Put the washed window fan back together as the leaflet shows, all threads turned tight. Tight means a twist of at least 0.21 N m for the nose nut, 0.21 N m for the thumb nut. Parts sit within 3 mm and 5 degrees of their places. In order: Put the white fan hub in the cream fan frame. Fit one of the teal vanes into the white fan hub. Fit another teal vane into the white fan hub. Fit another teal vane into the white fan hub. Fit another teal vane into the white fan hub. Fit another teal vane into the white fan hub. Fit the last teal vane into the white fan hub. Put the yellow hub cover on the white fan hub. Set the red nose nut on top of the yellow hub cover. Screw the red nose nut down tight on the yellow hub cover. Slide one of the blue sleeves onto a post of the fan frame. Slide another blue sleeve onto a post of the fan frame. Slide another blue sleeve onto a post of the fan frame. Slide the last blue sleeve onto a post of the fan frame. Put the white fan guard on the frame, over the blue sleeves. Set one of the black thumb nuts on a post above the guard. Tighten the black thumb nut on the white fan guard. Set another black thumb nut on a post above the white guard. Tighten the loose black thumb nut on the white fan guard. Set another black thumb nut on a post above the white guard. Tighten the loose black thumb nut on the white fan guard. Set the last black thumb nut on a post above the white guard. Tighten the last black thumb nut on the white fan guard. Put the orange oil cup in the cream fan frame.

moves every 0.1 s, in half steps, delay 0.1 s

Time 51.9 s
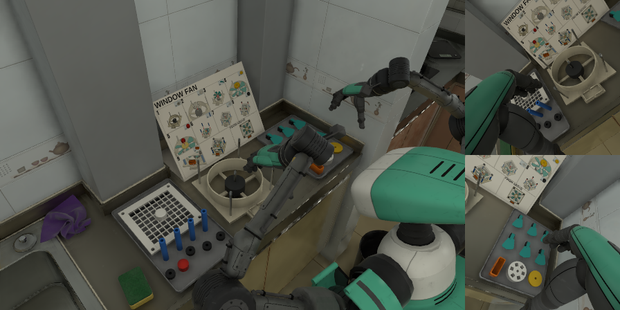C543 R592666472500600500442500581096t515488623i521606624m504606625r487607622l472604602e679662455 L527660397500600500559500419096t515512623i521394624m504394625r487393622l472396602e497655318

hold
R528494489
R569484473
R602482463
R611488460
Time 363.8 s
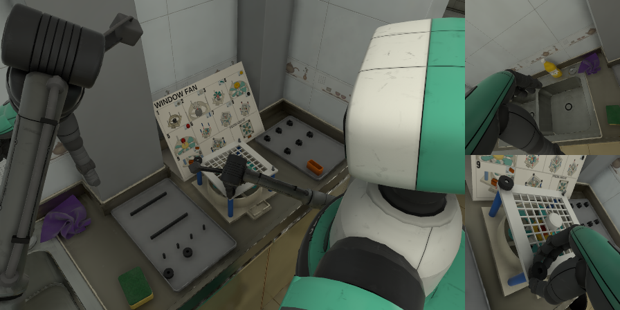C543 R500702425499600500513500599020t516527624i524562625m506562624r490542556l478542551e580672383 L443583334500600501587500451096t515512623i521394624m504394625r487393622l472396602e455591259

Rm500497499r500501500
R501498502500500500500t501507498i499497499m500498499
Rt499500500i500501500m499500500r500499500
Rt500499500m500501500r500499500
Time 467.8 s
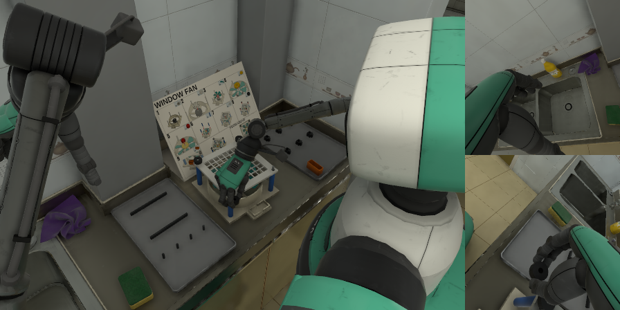C543 R506698418499600500437500422020t515527624i524562626m507563625r490542556l478542551e598623437 L443583334500600501587500451096t515512623i521394624m504394625r487393622l472396602e455591259

R560484574500480500500
R562492575500482500500
R563494577501482498500
R567496582501482498500
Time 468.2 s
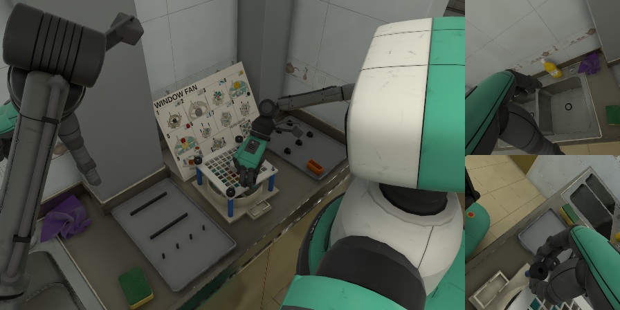C543 R519695434499600500448500414020t515527624i524562626m507563625r490542556l478542551e604616437 L443583334500600501587500451096t515512623i521394624m504394625r487393622l472396602e455591259

R569496584500480500500
R565496578500480500500
R553498565502482499500
R530512539501490498500
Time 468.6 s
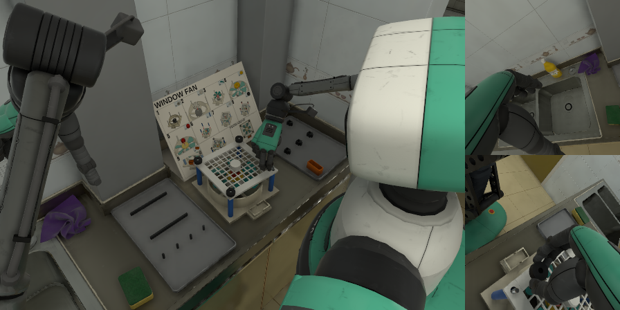C543 R533694450499600500461499408020t515527624i524562626m507563625r490542556l478542551e606614437 L444582334500600501587500451096t515512623i521394624m504394625r487393622l472396602e455591259

R510526514
R500520500
R499508498
R499500498
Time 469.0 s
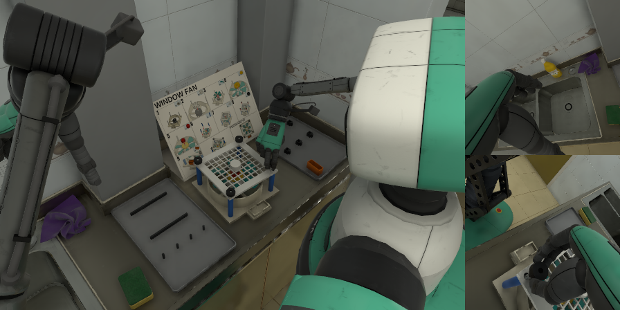C543 R534698452500600500462500408020t515527624i524562626m507563625r490542556l478542551e604616437 L443583334500600501587500451096t515512623i521394624m504394625r487393622l472396602e455591259

hold
R500500500
R504502505
R508504506
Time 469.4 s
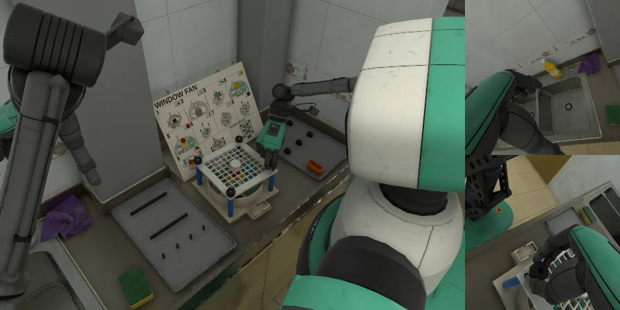C543 R535698452500600500462500408020t515527624i524562626m507563625r490542556l478542551e604616437 L443582334500600501587500451096t515512623i521394624m504394625r487393622l472396602e455591259

R506506505
R502506501
R500508500
R500508500
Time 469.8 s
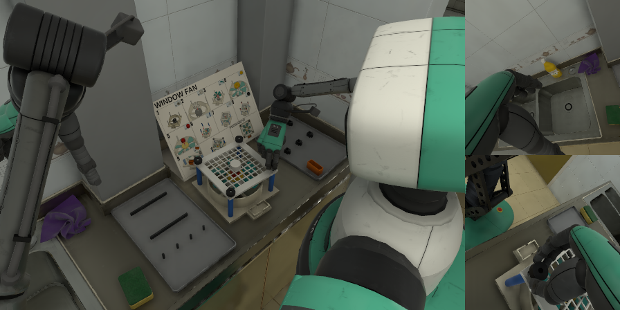C543 R535700453500600500462500408020t515527624i524562626m507563625r490542556l478542551e604617437 L443582334500600501587500451096t515512623i521394624m504394625r487393622l472396602e455591259

R500506500
hold
hold
hold
Rt501515496i499492497m499494498r500501500
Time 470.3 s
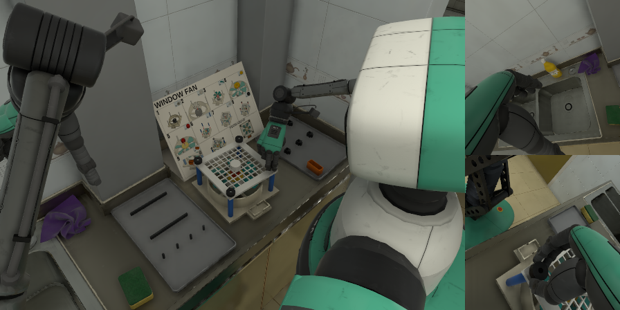C543 R535700453500600500462500408020t515527624i524562626m507563625r490542556l478542551e604617437 L443583334500600501587500451096t515512623i521394624m504394625r487393622l472396602e455591259

hold
Re505516494
Re506524492
Re507528489
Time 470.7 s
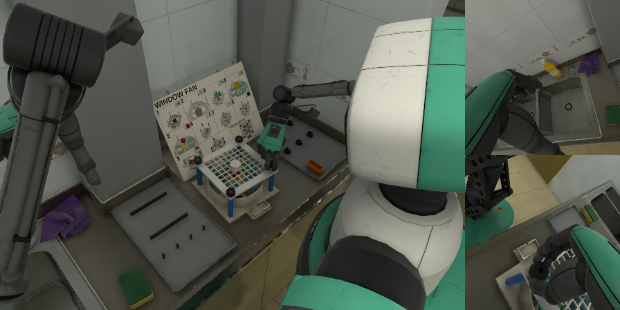C543 R535701452500600500462500407020t514527624i524562625m506563625r490543556l478542551e605620436 L443583334500600501587500451096t515512623i521394624m504394625r487393622l472396602e455591259

Re507530488
Re506534486
R501498502e504536484
Re501540483
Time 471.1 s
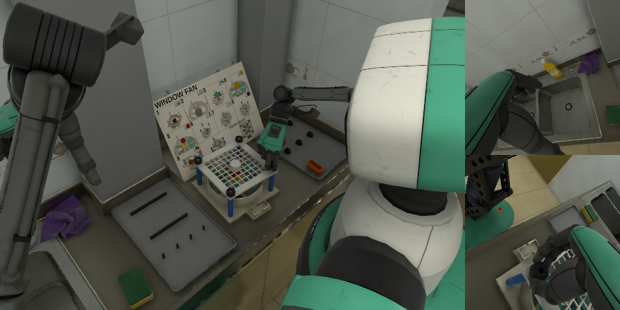C543 R535700452500600500462500407020t514527624i524562625m506563625r490543556l478542551e606627433 L443583334500600501587500451096t515512623i521394624m504394625r487393622l472396602e455591259

Re502544479
R501502502e499546477
R501506502e495536483
R501510504e495522489
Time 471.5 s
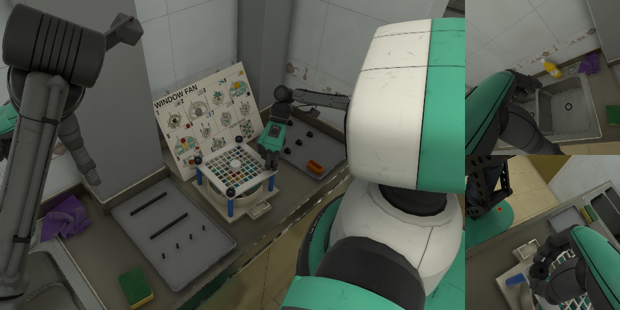C543 R535701452500600500462500407020t514528624i524562625m506563625r490543556l478542551e606635429 L443583334500600501587500451096t515512623i521394624m504394625r487393622l472396602e455591259

R501508504e496510495
R501506504502510499500e507502494
R501502504502550499500
R501500504500588500500i498490498m500492497
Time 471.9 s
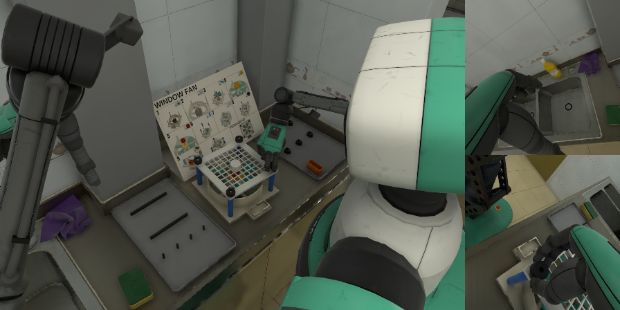C543 R535702453501600500449500414019t515529624i525563626m506564626r490543556l478542551e608636427 L443582334500600501587500451096t515512623i521394624m504394625r487393622l472396602e455591259

R501498504501608502500
R501498504501612502500
R501498504500614500500
R501496504500612500500e561512433
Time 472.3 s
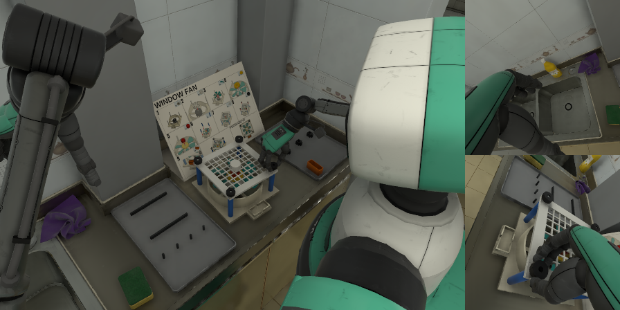C543 R535703453501600500403501476019t515529624i524564626m506564626r490543556l478542551e625635416 L443583334500600501587500451096t515512623i521394624m504394625r487393622l472396602e455591259

R501496504501608502500e540544417
R501496504501604502500e517568409
R501496504502606501500t501512497i498488496
R502496506502610501500
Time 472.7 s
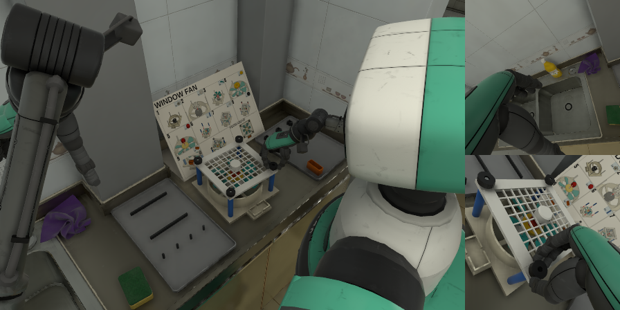C543 R535703453501600499409501542019t516529624i525564626m506563625r490543556l478542551e630643403 L443583334500600501587500451096t515512623i521394624m504394625r487393622l472396602e455591259

R502496506502614501500
R502496506500614500500t498514496
R504496505500614500500
R504496505502608499500i497490497m500496498
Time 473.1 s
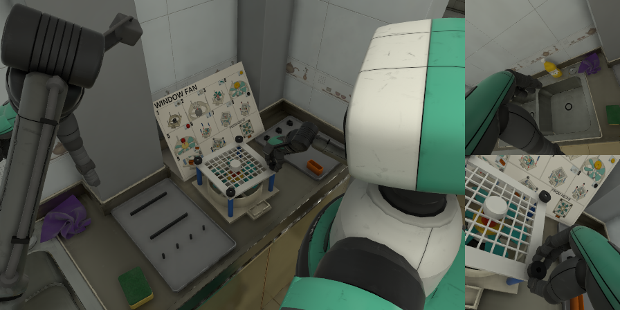C543 R535703453499600499478501598019t517526625i525562626m506560625r490543556l478542551e612666381 L443583334500600501587500451096t515512623i521394624m504394625r487393622l472396602e455591259

R501496504502572499500
R501494504502530499500
hold
Ri498493498m500497499
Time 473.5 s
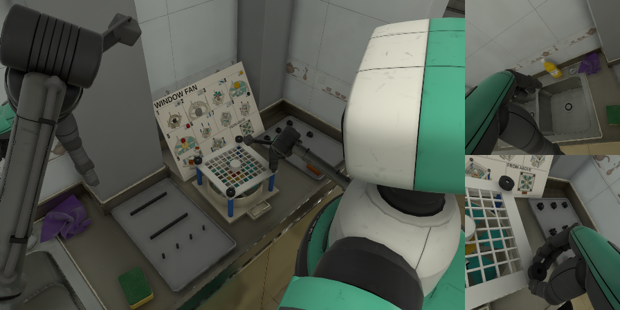C543 R535703452499600500511500599020t515526625i524561626m506560624r490543556l478542551e602670378 L443583334500600501587500451096t515512623i521394624m504394625r487393622l472396602e455591259

Rt500513497i499494498m500498499
R501496502t500505499i500498499m500499500
R498496501500500500500t500499500i500500499m500501500
Rt500499500i500501500
R498496501500496500500t500498500i499502500m500502500
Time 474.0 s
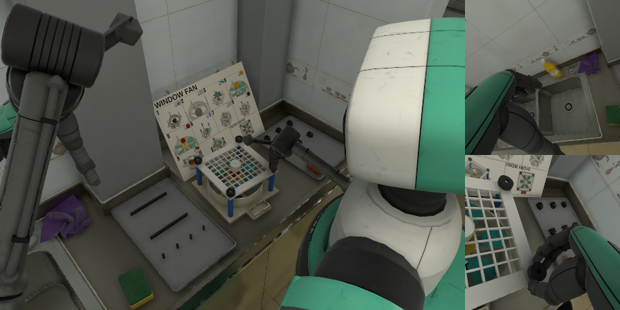C543 R535702453500600500511500599023t516524625i524562625m506561625r490543556l478542551e601670378 L443583334500600501587500451096t515512623i521394624m504394625r487393622l472396602e455591259

R498496499502460499500t500498500i500502500m500503500
R498498499502416499500t500497499i500505500m500506500r500500501l500500501e593458531
R499498498500392500500t499498499i500506500m500506500r500499502l500498504
R499498496500386500500t499501500r500498506l500499503
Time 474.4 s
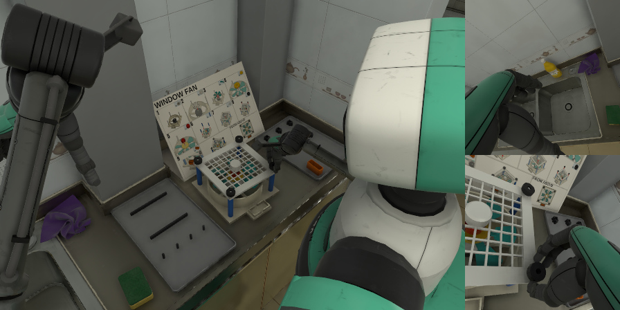C543 R535702453501600500463500593031t515521624i524567626m506567625r490542557l478541552e616663384 L443583334500600501587500451096t515512623i521394624m504394625r487393622l472396602e455591259

R497498497501386502500t500503500r500499504l501498505
R497498497499386502500t500503500l500500503
R495498497498388501500t500502500r500500502l500500503e536398604
R496498499499390502500l500500502
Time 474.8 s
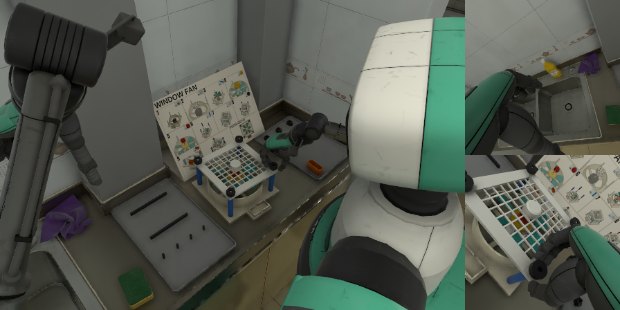C543 R535702452501600500411501545031t515523624i524570625m506569625r490541561l478540557e629648398 L444582334500600501587500451096t515512623i521394624m504394625r487393622l472396602e455591259

R498498501499390502500r500500502e476448580
R498500501499390502500r500500502
R498500501499388502500l501500501
R498498501501386502500t500502500i500498500m500499501r500499502l501499501
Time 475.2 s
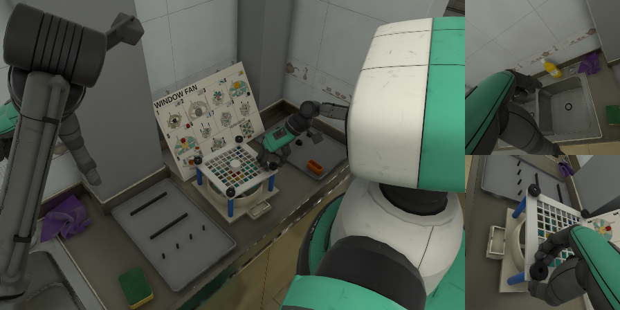C543 R535703452500600500409501458030t515524624i524570625m506569625r490541564l478540558e622635419 L444583334500600501587500451096t515512623i521394624m504394625r487393622l472396602e455591259

R498498501500386500500t500505500i500495500m500496501
R500498500500390500500t500505500i500495500
R500496500498426501500t499500500i500494500m500494500
R499498498498468501500t500498500i500494500m500494500
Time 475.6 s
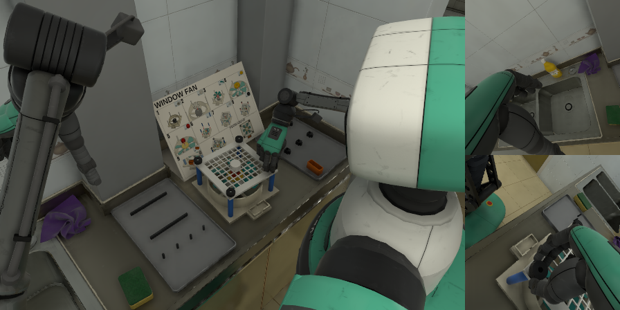C543 R535702453499600500460500408023t516526625i524565626m506565626r490540565l479539559e606635428 L443583334500600501587500451096t515512623i521394624m504394625r487393622l472396602e455591259

Ri500499500m500497500
R502500499499504498500t500508499i499498499m500499499
R502500501499538498500t501515497i499496498m500497498r500501498l500501498
R501500502500582500500r500500497l501500497e568486475
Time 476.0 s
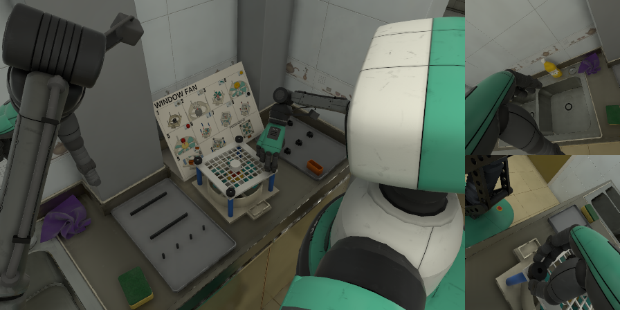C543 R535702452500600500453500412021t515527625i524564626m506563626r490540565l479539559e607635428 L443583334500600501587500451096t515512623i521394624m504394625r487393622l472396602e455591259

R500498500500606500500i499495499m500495498l501500497
R501496498500610500500i499493498m500494497r500500497l501500497
R499496498501610502500t503514496m499493497r500500497
R499496498501612502500i499493498l500500498e565516430
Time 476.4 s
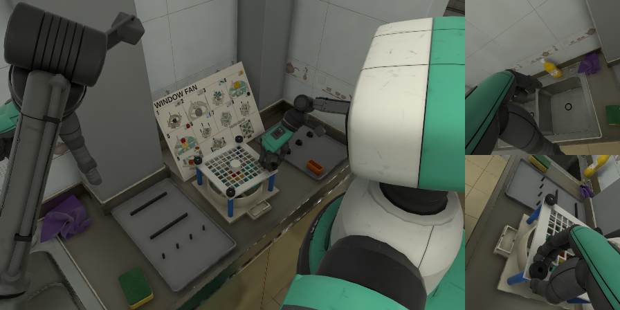C543 R535702453501600500408501461020t514528624i524563625m507564626r491540562l480539555e621633422 L444582334500600501587500451096t515512623i521394624m504394625r487393622l472396602e455591259

R500496500501608502500t504515496r499500497l500500498e545540422
R500496500501604502500m500493497l500500498
R499496498501604502500t504514496r500501497l500501498e501576412
R498496501500608500500
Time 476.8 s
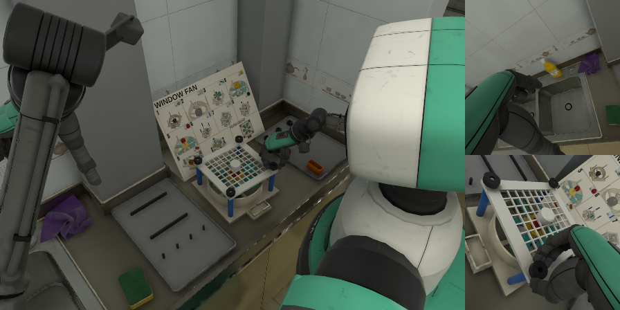C543 R535703452500600500411500546020t515529624i524564626m506563625r490540558l479540553e631643402 L443583334500600501587500451096t515512623i521394624m504394625r487393622l472396602e455591259

R498494501500612500500
R499494502502614499500i498491497r499501499l500501499
R499496502502614499500
R499496502500612500500
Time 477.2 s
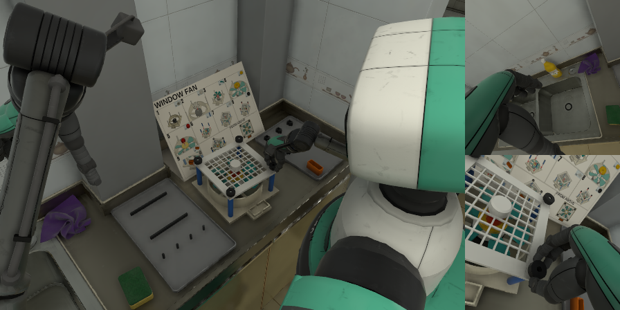C543 R535703452499600499473500596020t516528624i524564625m506562625r490541557l478541551e616663384 L443582334500600501587500451096t515512623i521394624m504394625r487393622l472396602e455591259

R498496501500584500500t501515496i498492498m500496498r500502499l500501499e408544478
R496494501501540498500
hold
hold
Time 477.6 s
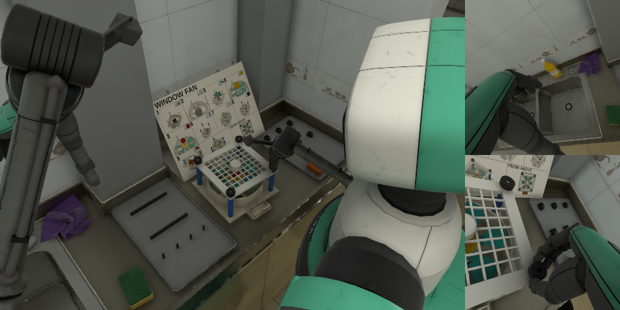C543 R535703452499600500510500599020t515527624i524563626m506562625r490543556l478542551e605669380 L443583334500600501587500451096t515512623i521394624m504394625r487393622l472396602e455591259

Rt502515496i499494498m500496499
R499496502t501507498i499497499m500498499
R499496502500502500500t500499500i499500500m500500499
Ri500501500m500501500
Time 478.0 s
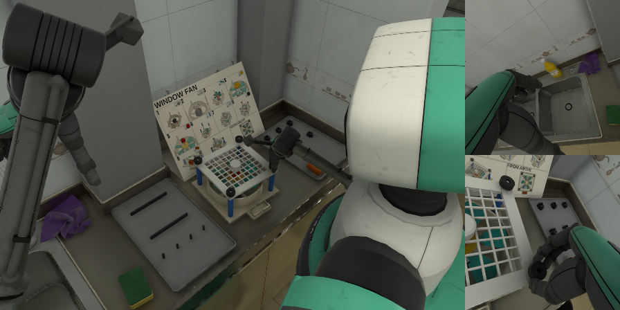C543 R535703452499600500510500599021t515526624i524563626m506562625r490543556l478542550e604669380 L443583334500600501587500451096t515512623i521394624m504394625r487393622l472396602e455591259

R499496502499494498500t500499500i500502500m500502500
R498498501499454498500t500499500i500503500m500503501
R498498499500412500500t500498500i500504500m500504500
R499500498500390500500t500498499
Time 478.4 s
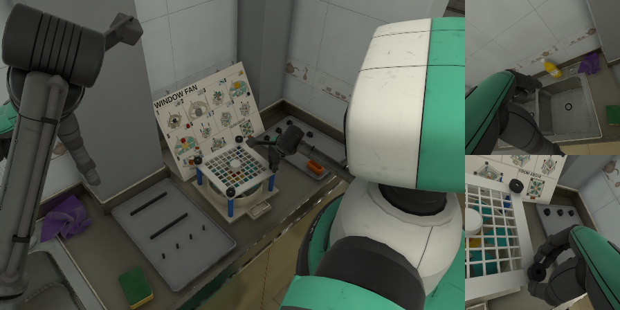C543 R535702453500600500480500598027t515523625i524567626m506565625r490543556l478542550e613665383 L443583334500600501587500451096t515512623i521394624m504394625r487393622l472396602e455591259

R499500498500386500500i500503500m500503500r500499501l500500501e600414570
R499500496500386500500t500501500m500503500r500498504l500498504
R497500497501388502500l501497504
R498500499501392502500t500502500r500499507l500499503e527396598
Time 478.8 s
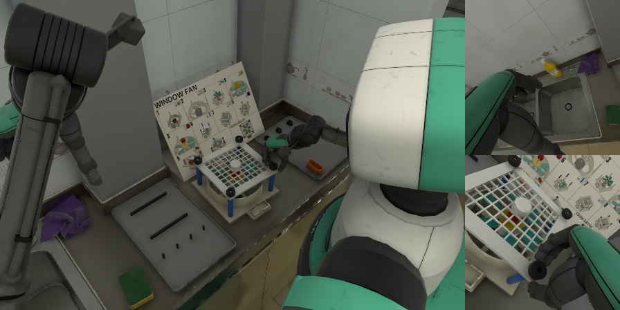C543 R535702452501600500420501560031t515522624i524569626m506568625r490541558l478541553e627651395 L444582334500600501587500451096t515512623i521394624m504394625r487393622l472396602e455591259

R498500501500398500500r500499505l500500502
R498498501498400501500r500500504l500500502e474452573
R498500501499396502500m500500501r500500502
R498500499499390502500r500500502l501500502
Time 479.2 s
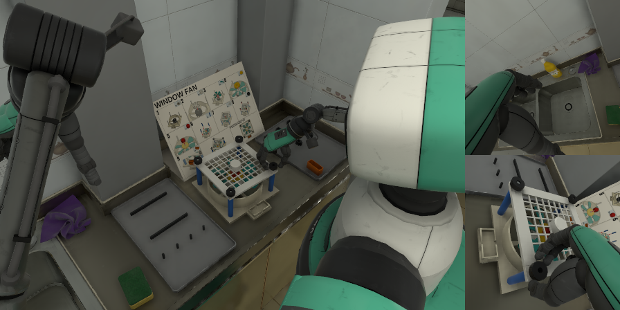C543 R535702452501600500402501480030t515524624i524570626m506569625r490541564l478540556e626633417 L443583334500600501587500451096t515512623i521394624m504394625r487393622l472396602e455591259

R499500498501388502500i500499499l501499503
R500498500500388500500t500504500i500494500m500495500
R501500502500388500500i500495500m500494500
R501498502498416501500t500504500i500496500m500494499l500500501
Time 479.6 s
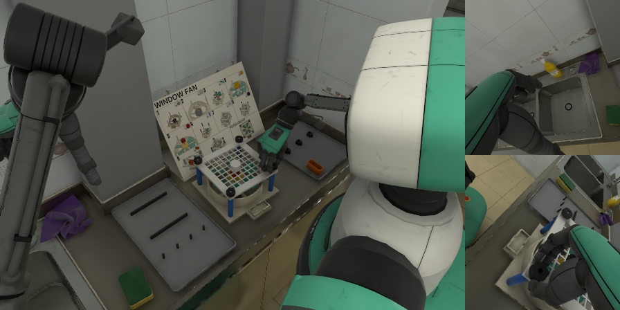C543 R535702453500600501447501415024t516526624i524565626m506565626r490540566l479539559e610633428 L443583334500600501587500451096t515512623i521394624m504394625r487393622l472396602e455591259

R499498498498460499500t499498500i500499500m500494500
Rt499500500m500499500
Rt500506499i500496499m500498499l500500499
R502500499500528500500t501512497i499494498m500496497r500500497l501500497
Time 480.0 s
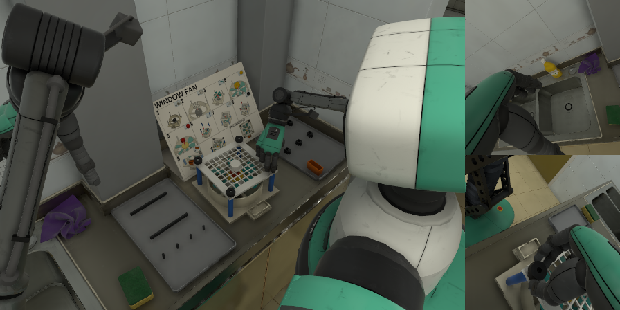C543 R535702452500600500462500407023t515526624i524565626m506563626r490540566l479539559e605635429 L443583334500600501587500451096t515512623i521394624m504394625r487393622l472396602e455591259

R502500499500570500500t501511498
R502498499500596500500t502511498i499494499m500494498r500500497l501501497e581474471
R502496499500606500500t503512497r500500497l501501497
R502496499499608502500t503514496i499493498m500493497
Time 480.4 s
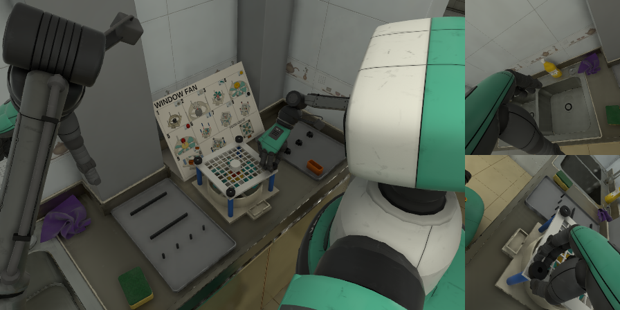C543 R535702453501600500416501446020t514527624i524564626m506562625r490540562l479540555e619630424 L443583334500600501587500451096t515512623i521394624m504394625r487393622l472396602e455591259

R501496498499608502500r500500497l500500498e568502442
R501496498500604500500t504514497r500500497l500500498e554538423
R499496498500602500500l500500498e534566411
R499496498501600502500i499492498r500501497l500501498
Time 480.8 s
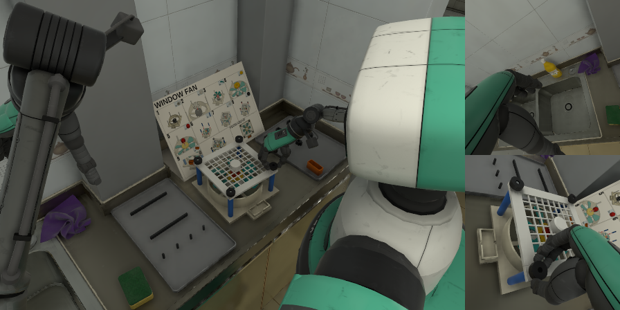C543 R535703453501600500400501509020t513528624i524564625m506563625r490540559l479540553e629633414 L443583334500600501587500451096t515512623i521394624m504394625r487393622l472396602e455591259

R499494498501604502500e493584406
R499494498501610502500
R500494500501614502500
R498496501502614499500t504513496r499501499l500501499
